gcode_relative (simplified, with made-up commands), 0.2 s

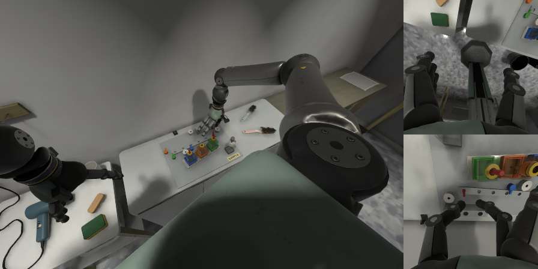R 496 -455 140, -1 9 -100, 2 100 9, 19, tips 0 -19 145, 23 102 129, 0 17 147, -23 100 132. L 392 123 380, 0 0 -100, 0 -100 0, 126, tips 0 76 145, 23 -74 147, 0 -74 147, -23 -74 147. Base. Head -39 53. Camera 113 -48 798, 46 -38 -80, -63 -78 0

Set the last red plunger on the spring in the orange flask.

T1 G91 G1 X10.8 Y-9.6 Z-28.5 A-0.3 B0.2 C-1.5 S18.9
